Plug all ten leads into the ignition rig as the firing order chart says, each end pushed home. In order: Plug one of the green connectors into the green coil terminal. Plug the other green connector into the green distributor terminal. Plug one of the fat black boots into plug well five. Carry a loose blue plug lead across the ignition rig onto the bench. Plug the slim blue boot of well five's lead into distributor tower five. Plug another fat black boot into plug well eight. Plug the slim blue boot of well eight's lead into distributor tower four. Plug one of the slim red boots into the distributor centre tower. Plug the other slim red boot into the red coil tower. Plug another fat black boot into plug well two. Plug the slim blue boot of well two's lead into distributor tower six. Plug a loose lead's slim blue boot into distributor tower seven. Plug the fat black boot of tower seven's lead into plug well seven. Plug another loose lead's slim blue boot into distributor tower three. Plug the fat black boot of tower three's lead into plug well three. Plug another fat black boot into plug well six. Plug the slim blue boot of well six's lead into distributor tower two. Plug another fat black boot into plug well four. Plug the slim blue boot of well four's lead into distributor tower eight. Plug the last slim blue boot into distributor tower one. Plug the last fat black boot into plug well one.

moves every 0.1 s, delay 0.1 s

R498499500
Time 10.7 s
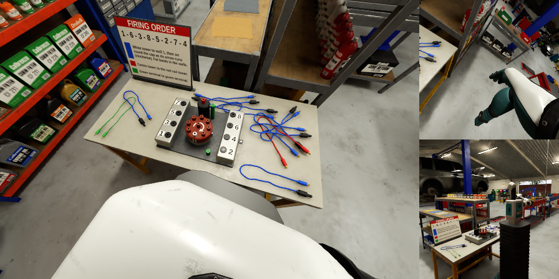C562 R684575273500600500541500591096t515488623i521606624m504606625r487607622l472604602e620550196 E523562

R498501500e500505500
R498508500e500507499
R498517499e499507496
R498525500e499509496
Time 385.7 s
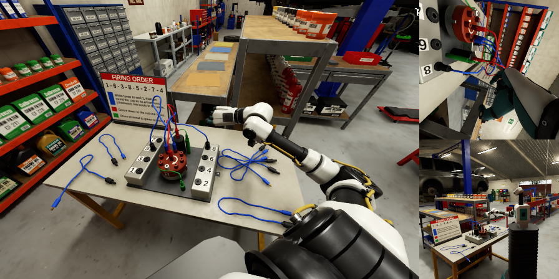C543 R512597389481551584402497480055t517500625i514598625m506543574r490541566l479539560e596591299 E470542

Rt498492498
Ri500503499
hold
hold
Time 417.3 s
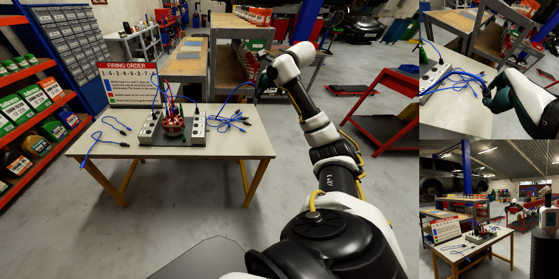C543 R558568404473595513518491598006t515532623i515563625m507545563r490542556l478542551e589575315 E470542

R501452489499511517500
R501453490499510517500
R501460491500508513500
R500470494500505509500
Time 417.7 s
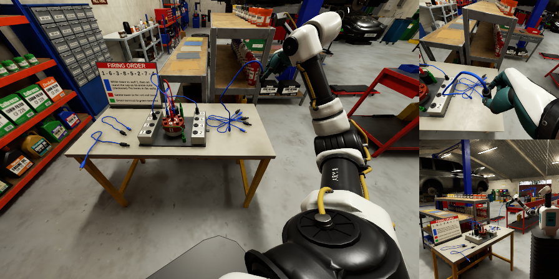C543 R558549400454587518534498594006t515532623i515563625m507545563r490542556l478542551e588569318 E470542

R499482497
hold
R499498499500500500500
hold
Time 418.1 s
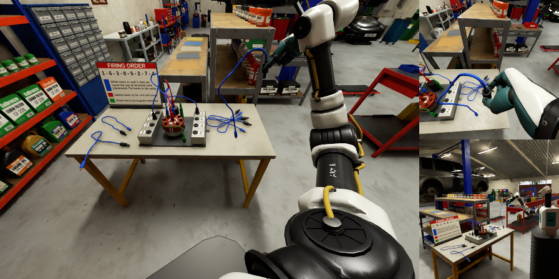C543 R558544400450584520536500593006t515532623i515563625m507545563r490542556l478542551e586569320 E470542

hold
hold
hold
hold
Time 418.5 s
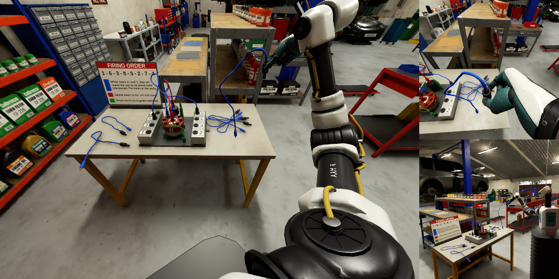C543 R558544400450584520537500593006t515532623i515563625m507545563r490542556l478542551e586569320 E470542

hold
hold
hold
hold
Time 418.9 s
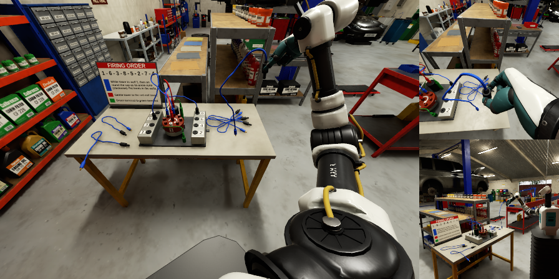C543 R558544400450584520537500593006t515532623i515563625m507545563r490542556l478542551e586569320 E470542

hold
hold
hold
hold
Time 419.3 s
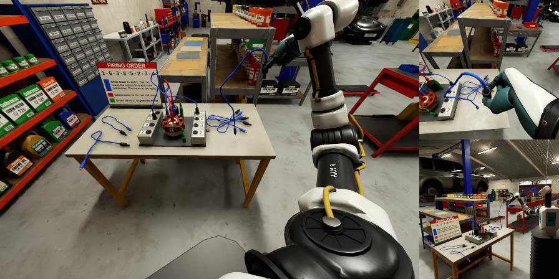C543 R558544400450584520537500593006t515532623i515563625m507545563r490542556l478542551e586569320 E470542

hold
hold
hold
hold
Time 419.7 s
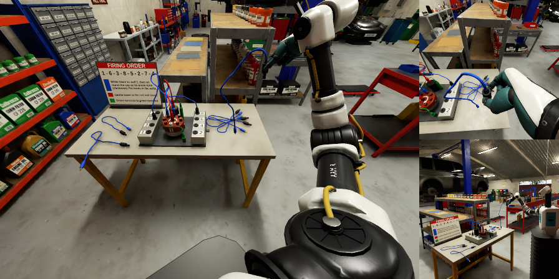C543 R558544400450584520537500593006t515532623i515563625m507545563r490542556l478542551e586569320 E470542

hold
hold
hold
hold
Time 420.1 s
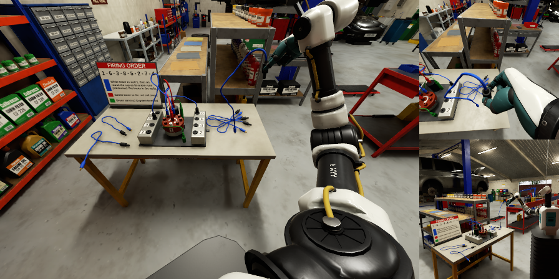C543 R558544400450584520537500593006t515532623i515563625m507545563r490542556l478542551e586569320 E470542

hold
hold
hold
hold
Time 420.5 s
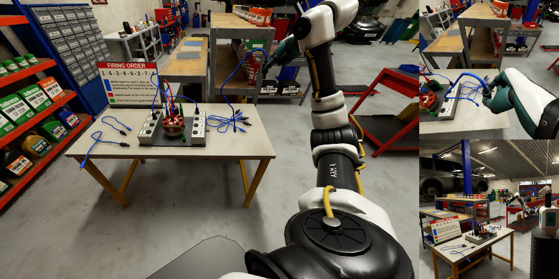C543 R558544400450584520537500593006t515532623i515563625m507545563r490542556l478542551e586569320 E470542

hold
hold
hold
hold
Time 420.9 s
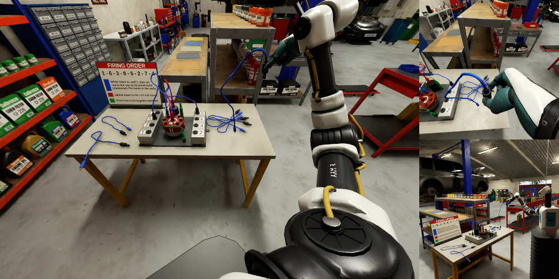C543 R558544400450584520537500593006t515532623i515563625m507545563r490542556l478542551e586569320 E470542

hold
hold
Rt506539480r500501500
hold
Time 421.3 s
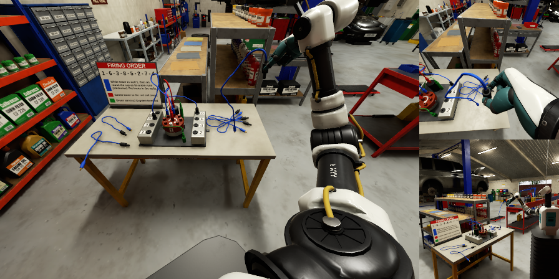C543 R558544400450584520537500593006t515532623i515563625m507545563r490542556l478542551e586569320 E470542

hold
hold
R493508500
R486520501500498500500
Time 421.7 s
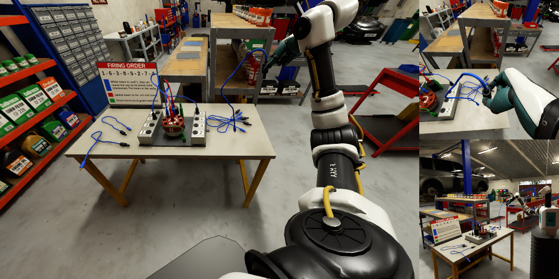C543 R558544400450584520537500593006t515532623i515563625m507545563r490543556l478542551e587569319 E470542

R475530503500497499500
R465534503499496499500
R456536503499495500500
R454536503499494500500
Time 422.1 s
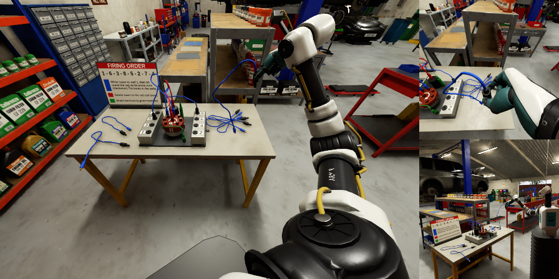C543 R546557401450585517532501595006t515532623i515563625m507545563r490543556l478542551e583578319 E470542

R456536502500494501500
R458537501500493502500
R461538499501493502500
R462540498501493502500
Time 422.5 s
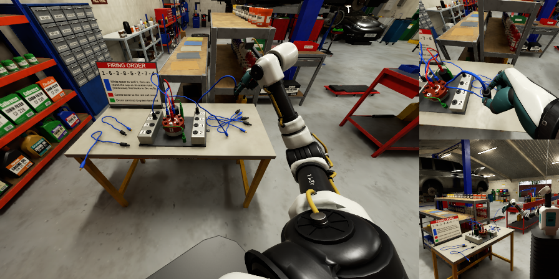C543 R529573402447584511523501597006t515532623i515563625m507545563r490543556l478542551e572591319 E470542

R463541496501494501500
R462541494501495501500
R461540494501495501500
R461540496501495501500
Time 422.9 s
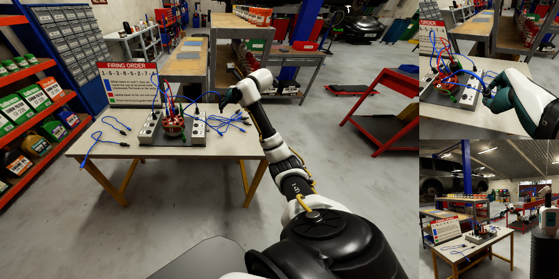C543 R514590401445583508515501599006t515532623i515563625m507545563r490543556l478542551e560605315 E470542

R462540503502494502500
R463539511502494502500
R465537519502495502500
R467535524503495503500
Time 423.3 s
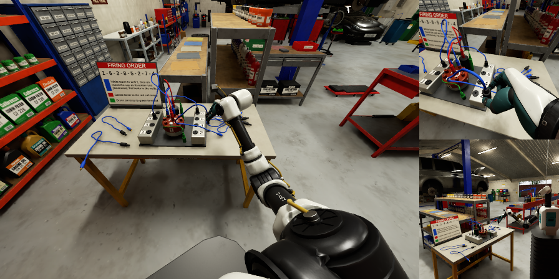C543 R499607404443582505507499600006t515532623i515563625m507545563r490543556l478542551e544612312 E470542

R468536527504495503500
R471536526504495502500
R477530520504497501500
R486521512503499501500
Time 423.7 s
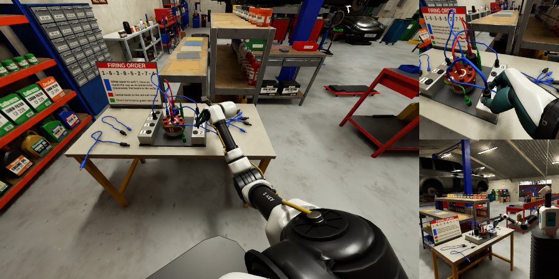C543 R487623415440580503499495600006t515532623i515563625m507545563r490543556l478542551e533611314 E470542

R494510505
R499501501
hold
hold
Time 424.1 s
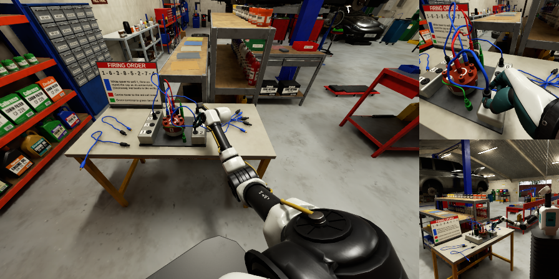C543 R484627418439579505499493600006t515532624i515563625m507545563r490543556l478542551e531611314 E470542

Rt505539480i510455472
hold
hold
R499499499503500499500
R499501499505500499500
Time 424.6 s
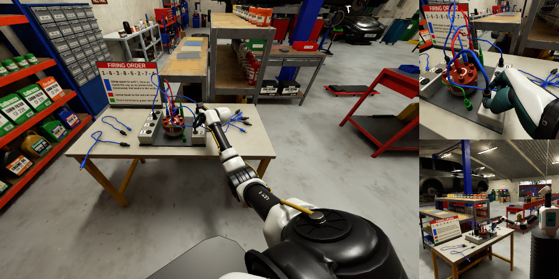C543 R484627418439579505499493600006t515532623i515563625m507545563r490543556l478542551e531611314 E470542

R499505499
R499506499502500500500
R500506499
R500505498
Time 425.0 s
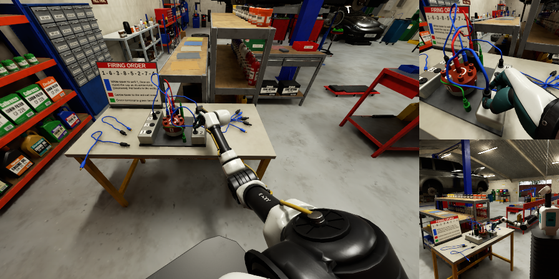C543 R484630418440579509499489599006t515532623i515563625m507545563r490543556l478542551e531612313 E470542

R500503498
R500503498
R499503499
hold
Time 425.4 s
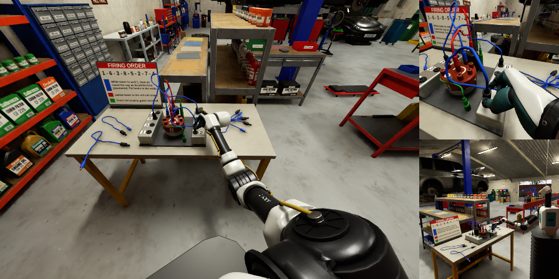C543 R484631418440579509499488599006t515532624i515562625m507545563r490543556l478542551e531613313 E470542

hold
hold
R499499499
R499496499
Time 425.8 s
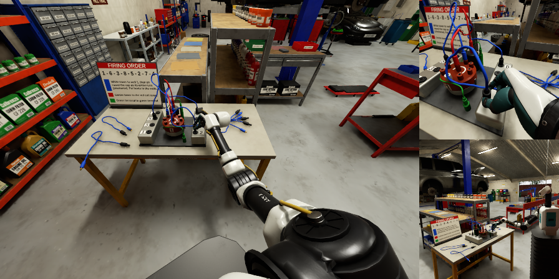C543 R484631418440579509499488599006t516532624i515562625m507545563r490543556l478542551e531613313 E470542

R499493499
R499490499
hold
hold
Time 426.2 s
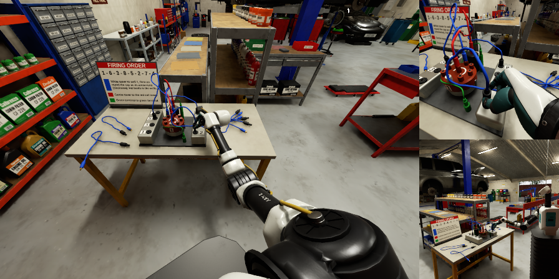C543 R484629418440579509499489599006t515532623i515563625m507545563r490543556l478542551e531612313 E470542

hold
hold
R500498499
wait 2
R500499497505500501500
R500501496509500503500
